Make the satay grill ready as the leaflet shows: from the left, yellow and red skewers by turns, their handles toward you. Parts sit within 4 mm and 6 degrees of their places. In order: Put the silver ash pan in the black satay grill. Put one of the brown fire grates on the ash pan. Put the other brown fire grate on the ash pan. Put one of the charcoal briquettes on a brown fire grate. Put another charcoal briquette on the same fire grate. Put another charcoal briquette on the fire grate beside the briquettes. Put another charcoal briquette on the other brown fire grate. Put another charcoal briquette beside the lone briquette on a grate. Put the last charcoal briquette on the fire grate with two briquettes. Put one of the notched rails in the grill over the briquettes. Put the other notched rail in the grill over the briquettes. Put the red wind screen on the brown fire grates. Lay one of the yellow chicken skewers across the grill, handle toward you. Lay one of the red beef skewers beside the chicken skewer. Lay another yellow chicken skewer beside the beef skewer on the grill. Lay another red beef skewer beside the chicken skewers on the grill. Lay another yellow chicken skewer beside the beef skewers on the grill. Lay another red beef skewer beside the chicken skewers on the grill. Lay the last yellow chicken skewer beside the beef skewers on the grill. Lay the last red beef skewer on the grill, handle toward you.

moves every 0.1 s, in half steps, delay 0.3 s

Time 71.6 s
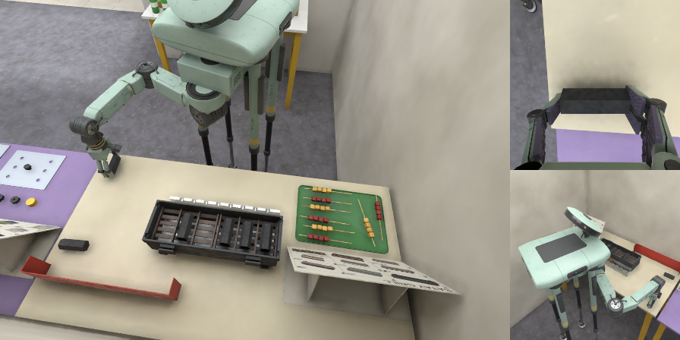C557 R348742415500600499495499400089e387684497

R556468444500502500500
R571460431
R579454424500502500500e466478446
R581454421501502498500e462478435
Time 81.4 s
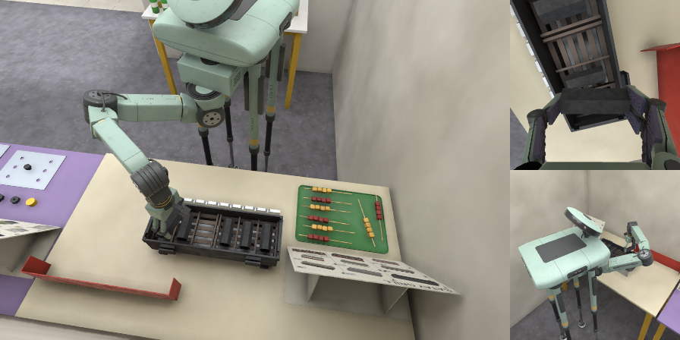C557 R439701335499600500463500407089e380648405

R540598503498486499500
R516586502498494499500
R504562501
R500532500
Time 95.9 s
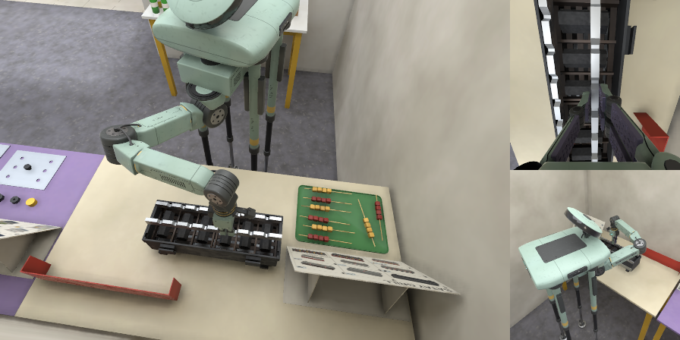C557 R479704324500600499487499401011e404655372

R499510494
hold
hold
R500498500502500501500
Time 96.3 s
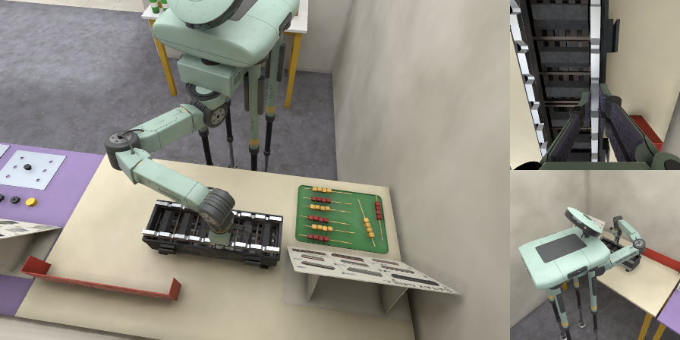C557 R478707319501600500486500401011e404657371

hold
hold
R500502500500500503500
R500504500
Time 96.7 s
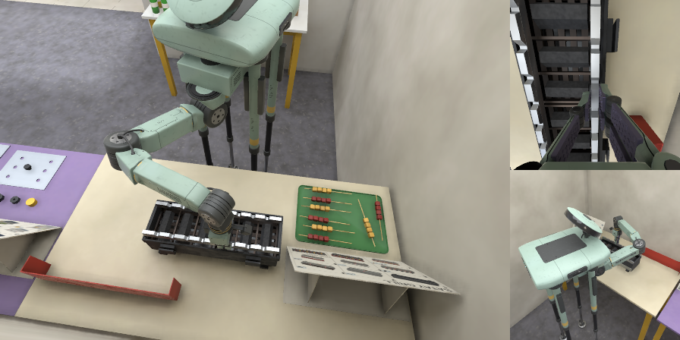C557 R478707319501600500486500401011e404657371

R501502498500500503500
hold
hold
hold
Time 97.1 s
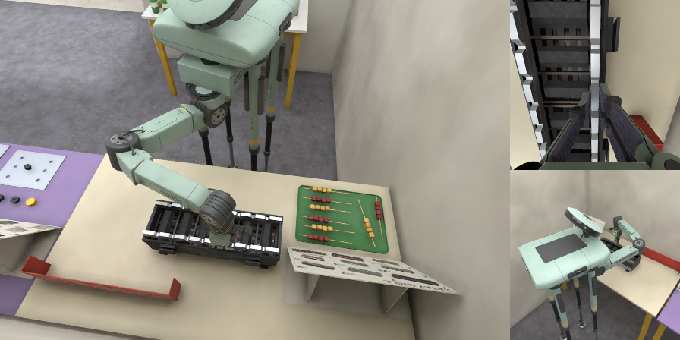C557 R478708319500600500486500401011e405658370

R500504500
R502508501
R500508503
R499502504
R498498499
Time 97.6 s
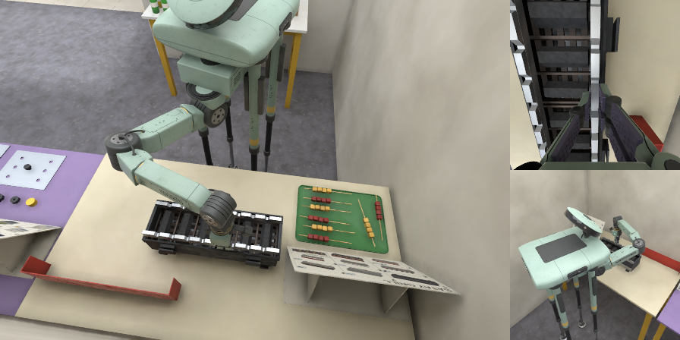C557 R478708319499600500486500401011e405658370

R499498494
R500504497
R500508503
R500510503
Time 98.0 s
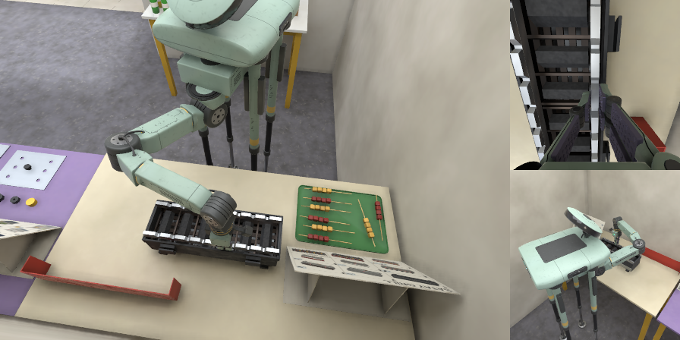C557 R478710319499600500486500401011e405658370

R500510500
R500506500
hold
hold
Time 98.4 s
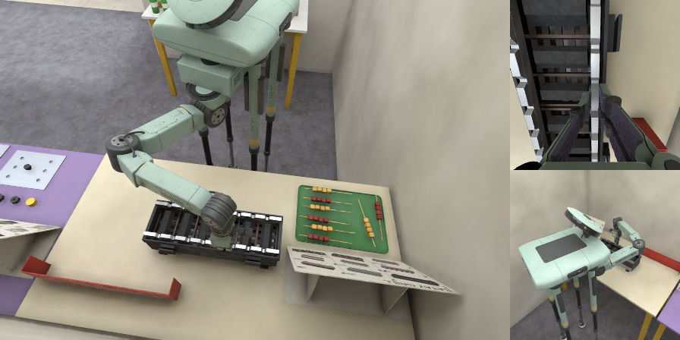C557 R478711319499600500486500401011e405659370

hold
R500500500500500500514
R500500500500500500510
hold
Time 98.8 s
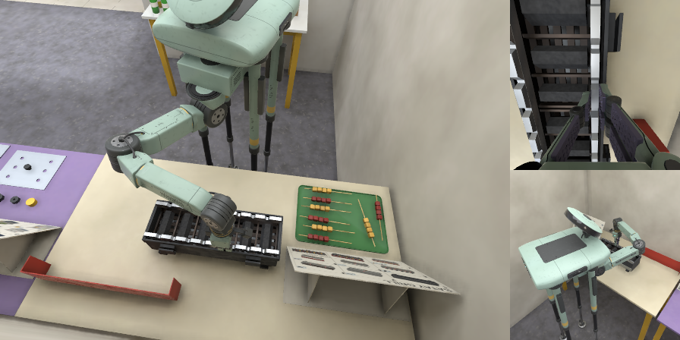C557 R478712319500600500486500401011e405660370

hold
R497492500
R493472499
R479464494
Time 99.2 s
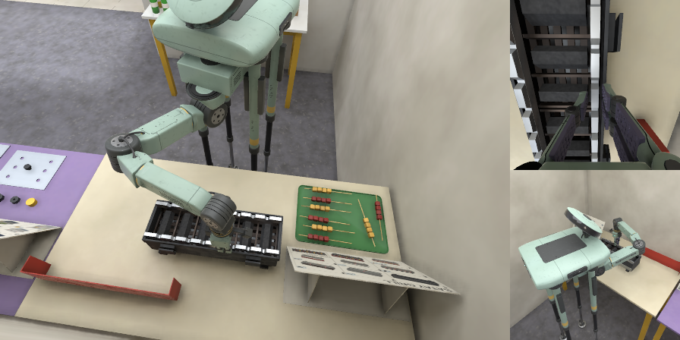C557 R478712319500600500486500401022e405660370

R461470488
R438486482
R416496475
R398502472
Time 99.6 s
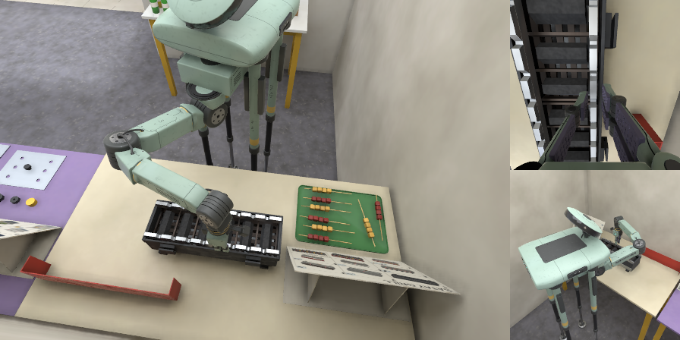C557 R474707318500600500486500401022e403657372

R382504467
R380504465
R379504464
R374504463
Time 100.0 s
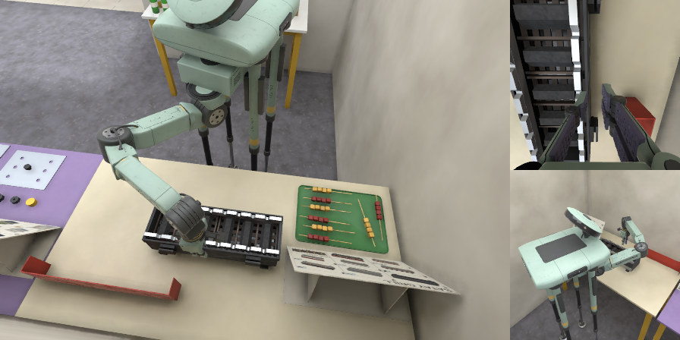C557 R453706312500600500486500401022e395659379

R373506465
R377506466
R379504464
R377502463
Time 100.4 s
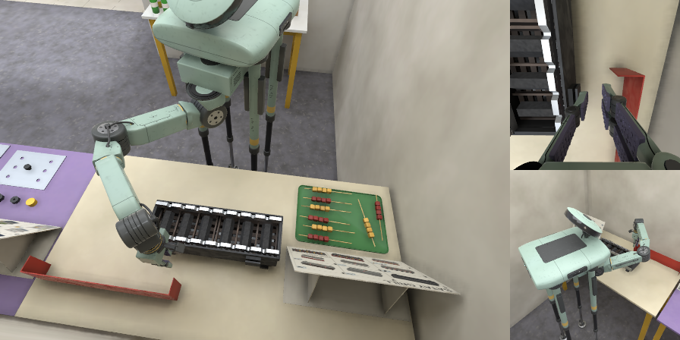C557 R427707304500600501486501401022e389661385

R374504463
R380504465
R387504466
R405504472
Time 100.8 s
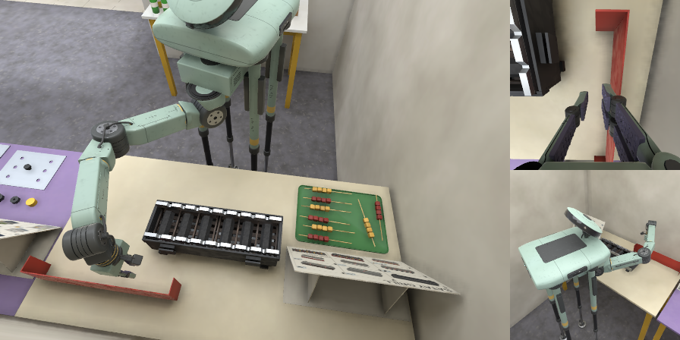C557 R401708297500600501486501401022e388663385

R429504478
R460500487
R485500493499500502500
hold
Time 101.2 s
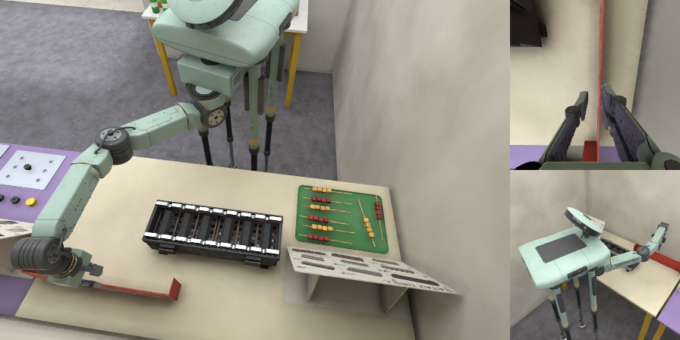C557 R380709292501600501486501401022e393664379

R502500497
hold
hold
R501520498
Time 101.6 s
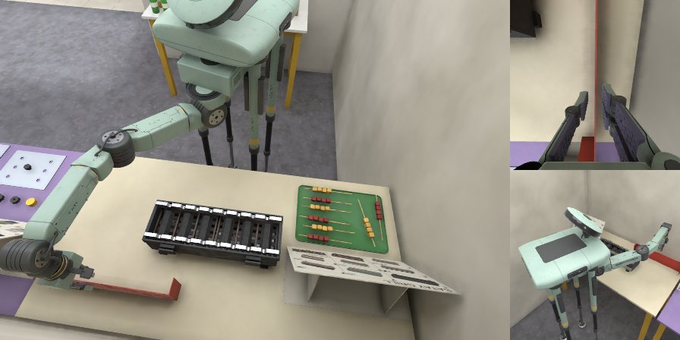C557 R378709291500600500486500401022e394664378

R501542498497502500500
R501562498
R500566500500500500500
R500560500
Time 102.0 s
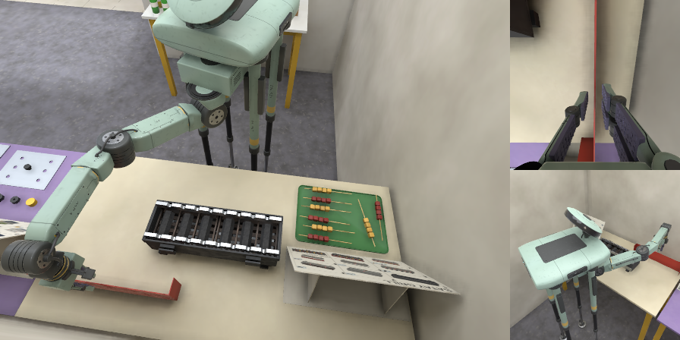C557 R378712291500600500486500401022e394664378

R500546500
R500526500
hold
hold
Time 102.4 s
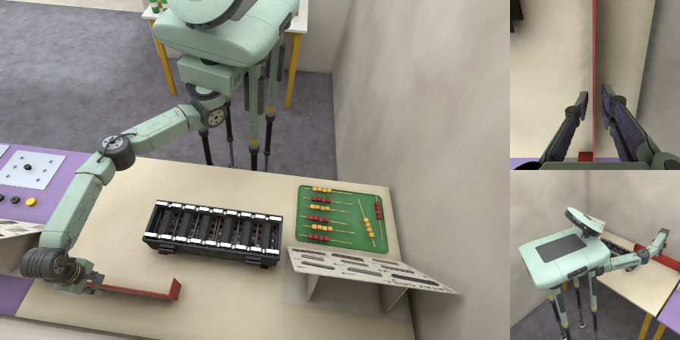C557 R378724290500600500486500401022e391671380

hold
R500500500500500500478
hold
hold
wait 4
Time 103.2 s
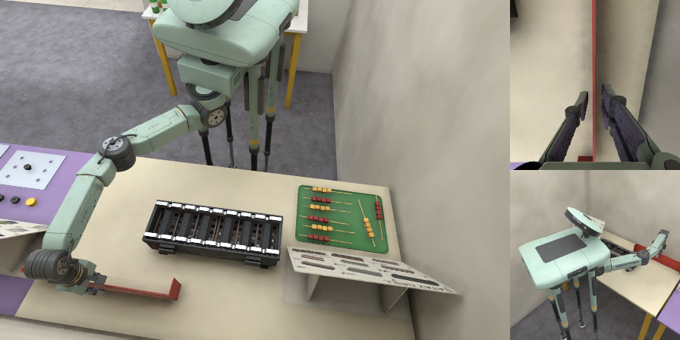C557 R378726290500600500486500401022e391672380

hold
hold
hold
hold
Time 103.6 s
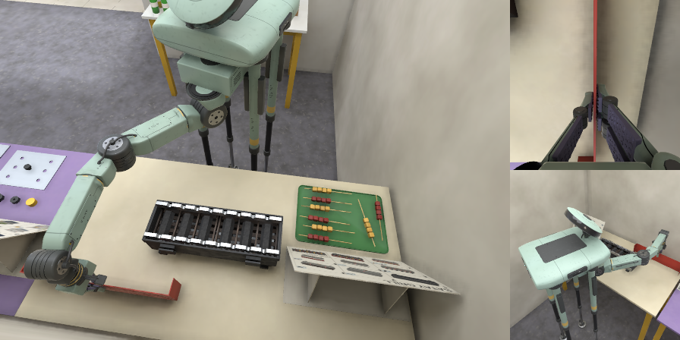C557 R378726290500600500486500401003e391672380

hold
R500488500
R502466501
R509436502
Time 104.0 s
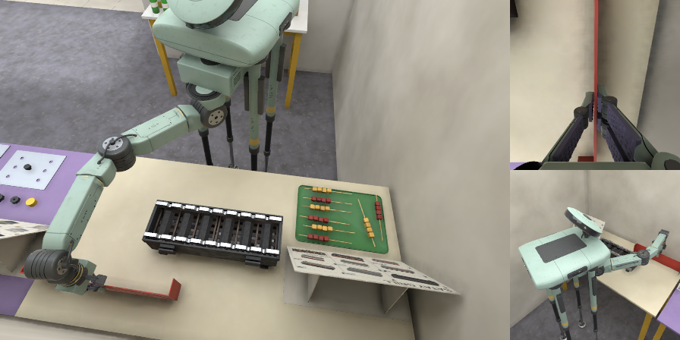C557 R378727290500600500486500401002e391672380

R518408503
R535400510
R559404515
R581424522
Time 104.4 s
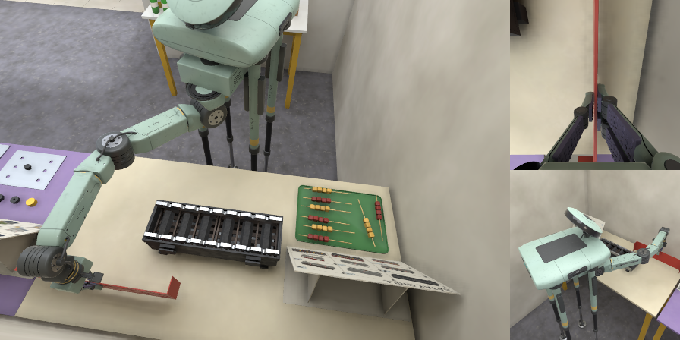C557 R379718291500600500486500401002e391669380

R596444526
R605462528e493486512
R614470530
R620476532
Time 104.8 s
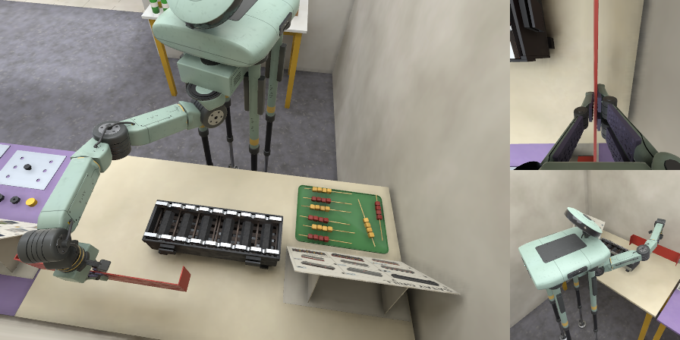C557 R396699295499600499485499401002e391658383

R618478533
R621478533
R618478531501498498500
R621476530
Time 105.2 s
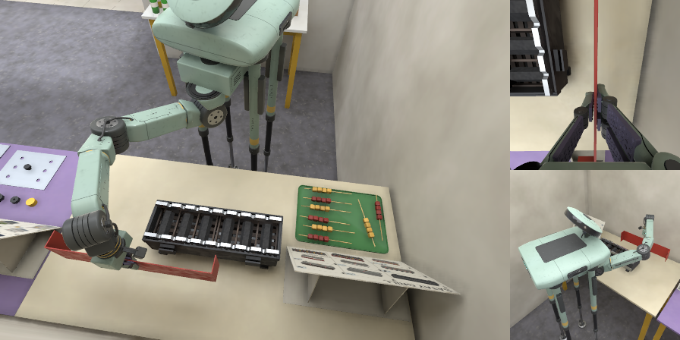C557 R420694301499600499485499401002e391655384

R620476532
R614478530
R594484525
R578500520
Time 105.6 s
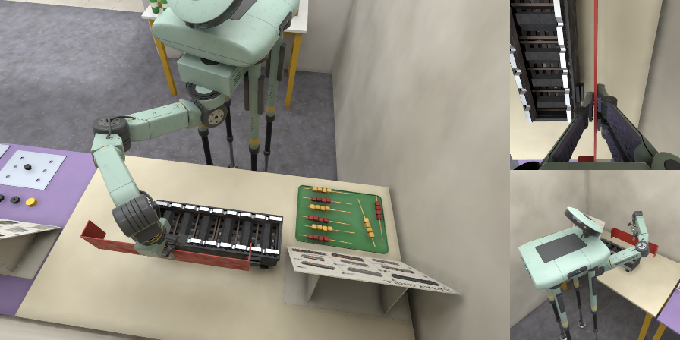C557 R442690307499600500486500401002e395652382

R563520516
R540534511
R519540505
R506532502
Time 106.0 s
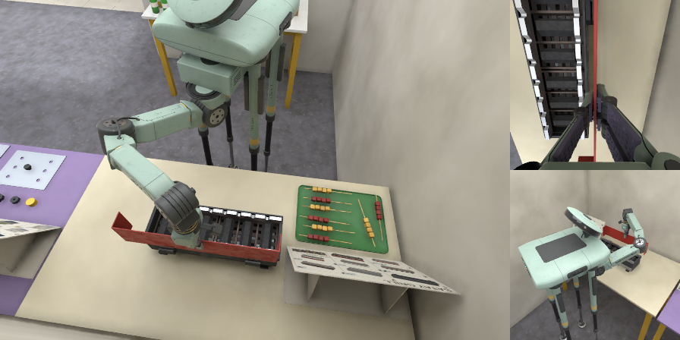C557 R461688312499600500486500401002e401649377

R502516501
hold
R500496500
hold
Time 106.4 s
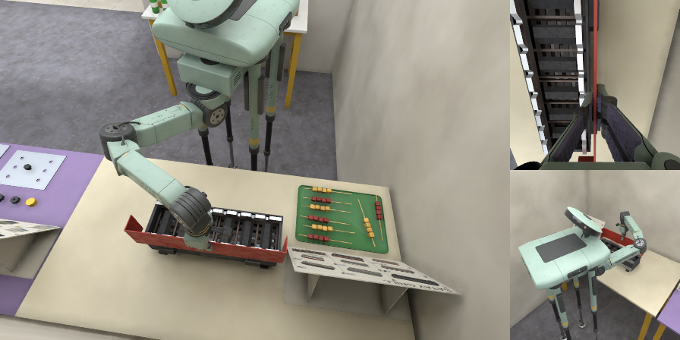C557 R465696313500600500486500401002e401653375

hold
R500512500
R500524500
R500520500501500498500
hold
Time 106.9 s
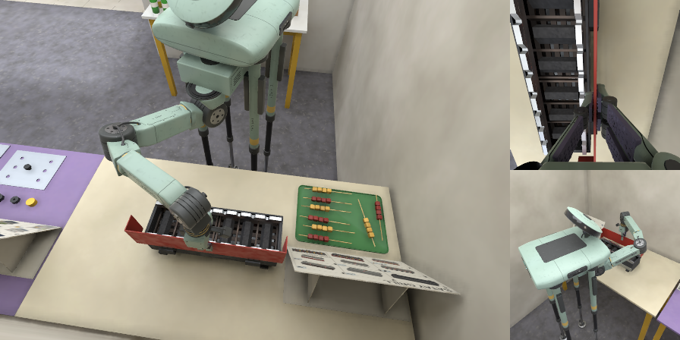C557 R465696313500600500486500401002e402653375

hold
hold
R498500499
hold
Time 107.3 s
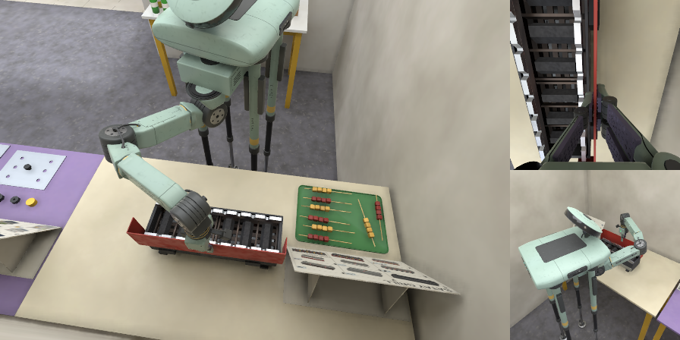C557 R465699313501600500486500401002e401655375

R497504500
R499506502
R499504504
R501500506
R500500497
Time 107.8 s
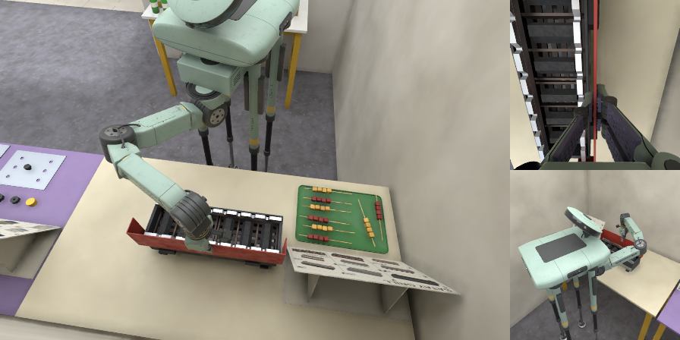C557 R464700313501600500486500401002e401655375

R499500489
R501504493
R500506503
R501506506
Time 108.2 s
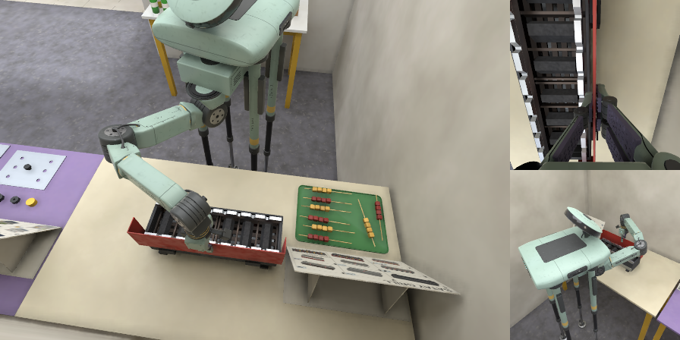C557 R464701313500600500486500401002e400655375

hold
hold
hold
R502510501502500501500
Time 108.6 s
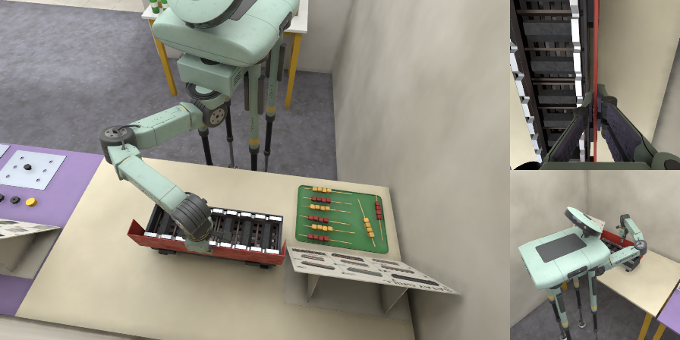C557 R464702313500600500486500401002e400656375

R502522501504500501500
R502528501
R500522500
hold
hold
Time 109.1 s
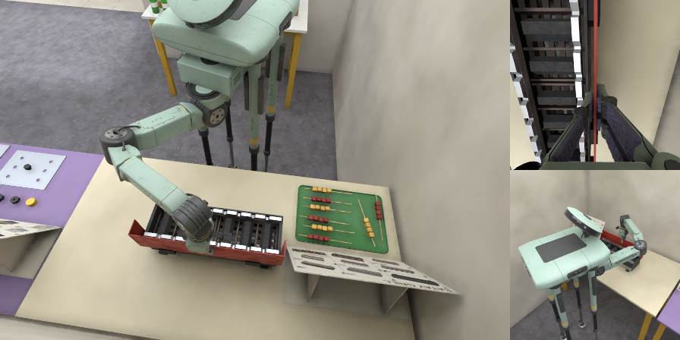C557 R465705313500600502486502401002e400658374

R500498500
hold
R500500500500500500520
hold
hold
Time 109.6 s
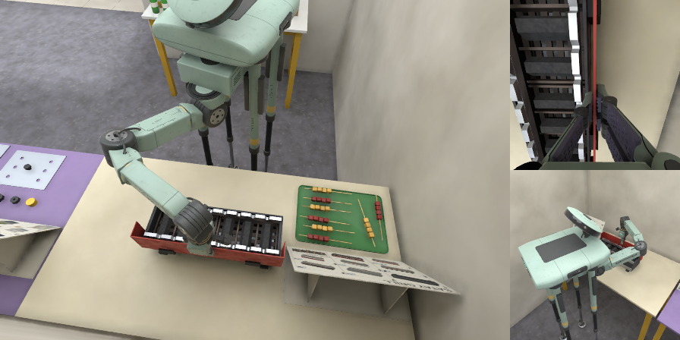C557 R465708313500600502486502401002e400658374

hold
hold
hold
R502496501
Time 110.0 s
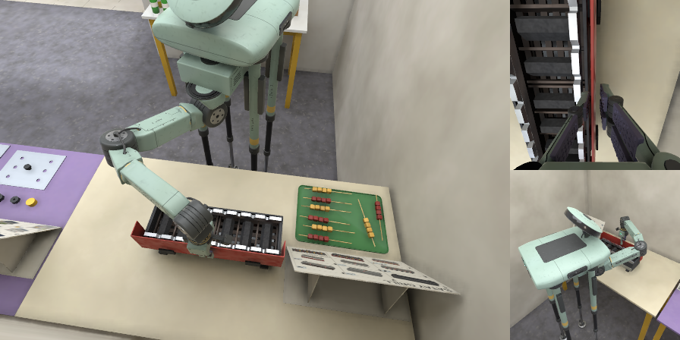C557 R465708313500600502486502401024e400658374

R502478501
R503454502
R514430508
R529420515
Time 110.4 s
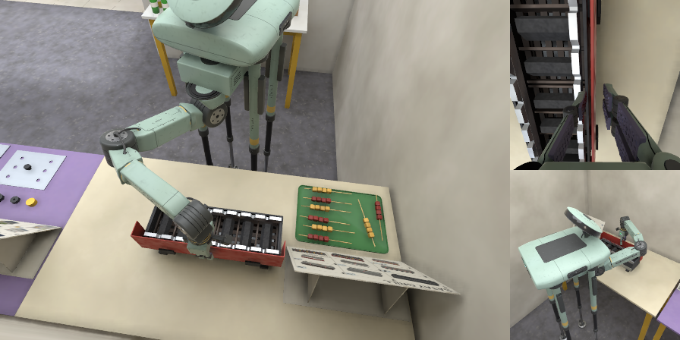C557 R465708313500600502486502401026e400658374

R555434527
R575462538
R590494544
R594516548500500500500
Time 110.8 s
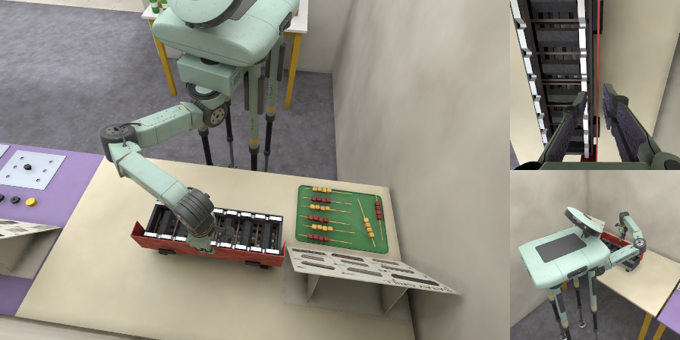C557 R468694315500600502486502401026e403652374

R602530551
R605534554
R610538557
R610538557498502499500
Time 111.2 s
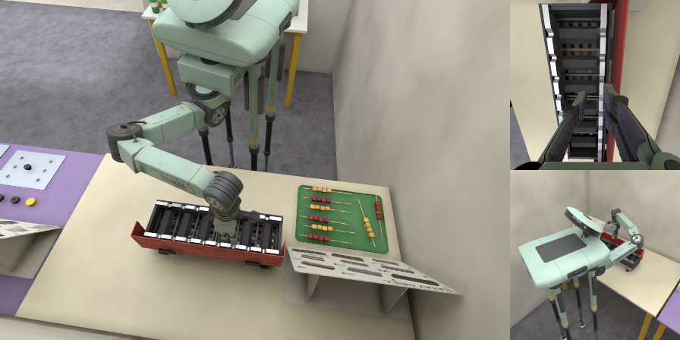C557 R488692325500600502486502401026e413648369

R608536556
R610536554
R610536554
R608536553
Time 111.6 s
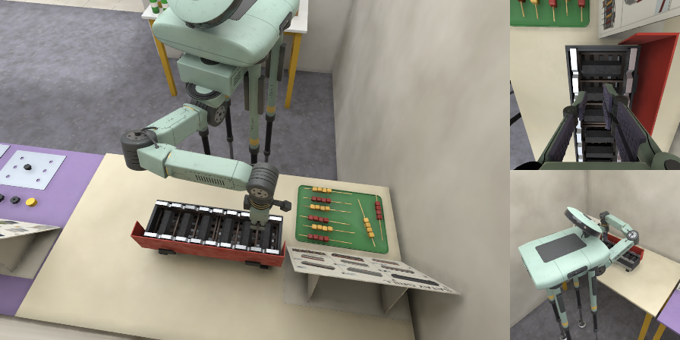C557 R508699335499600501486501401026e423648363

R607536555
R608536556498500499500
R608536556
R608536553
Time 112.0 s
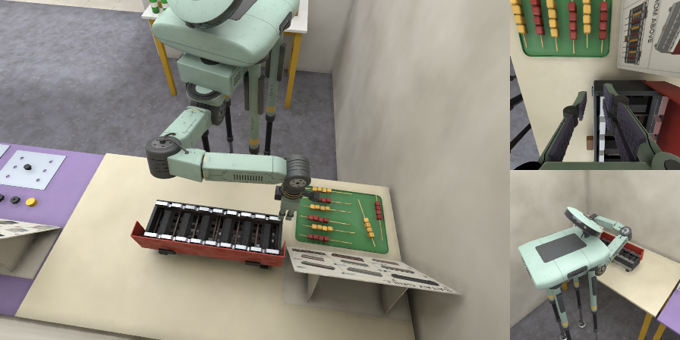C557 R534707348499600501485501401026e447649357

R599536549
R585538543
R567548534
R546558523
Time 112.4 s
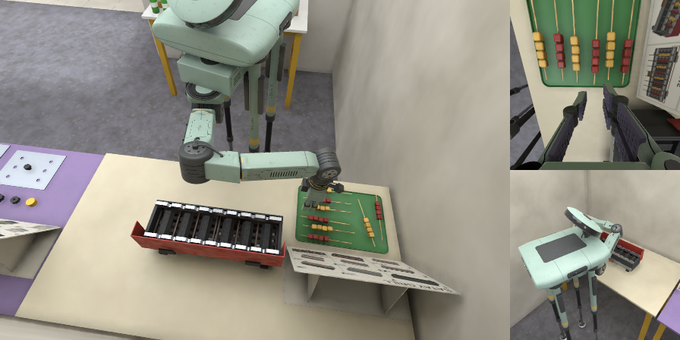C557 R556715359499600501485500401026e469652356

R524560511
R510548503
R502528501
hold
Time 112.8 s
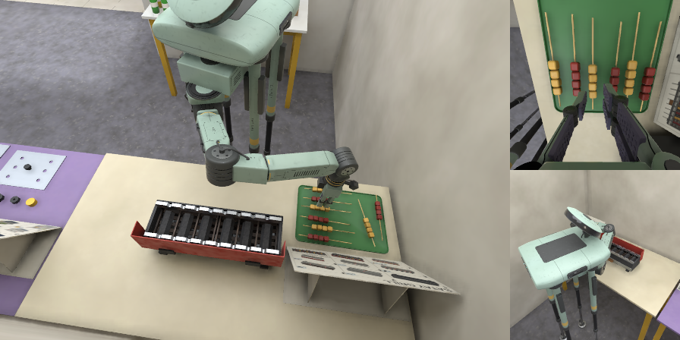C557 R569726366499600501485500401026e480657356

hold
hold
R495510496
R492520497
